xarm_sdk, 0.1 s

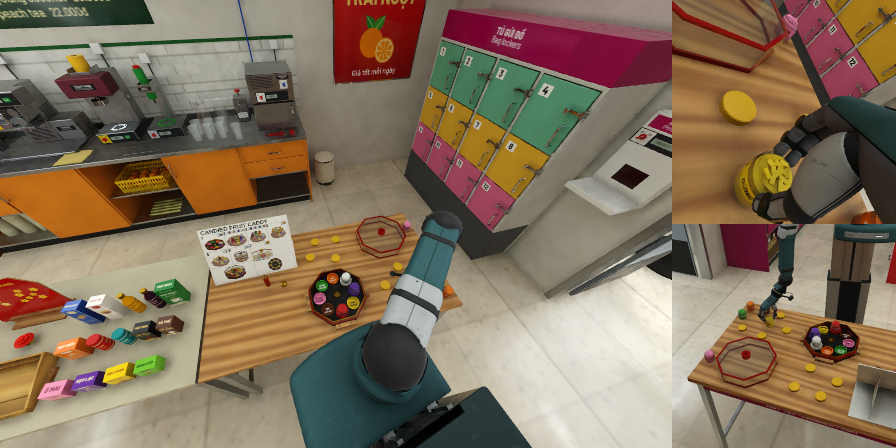R 360 -418 52, 0 0 -100, 56 -83 0, 41, tips 15 17 124, 21 73 125, 4 72 125. Base. Head -25 48. Camera 12 139 1066, 61 -28 -74, -42 -91 0
arm.set_servo_cartesian([359.5, -418.0, 52.2, -180.0, 0.0, 34.0])
arm.set_gripper_position(359)
arm.move_thumb(15.1, 17.3, 124.2)
arm.move_index(21.2, 73.5, 125.0)
arm.move_middle(4.3, 72.2, 125.0)
base.move(0.0, 0.0, 0.0)
head.move(-24.8, 47.8)

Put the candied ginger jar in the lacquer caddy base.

arm.set_servo_cartesian([359.6, -418.2, 69.0, -180.0, 0.1, 33.9])
arm.set_gripper_position(226)
arm.move_thumb(16.6, 36.5, 120.2)
arm.move_index(20.5, 60.2, 122.0)
arm.move_middle(4.4, 65.4, 123.1)
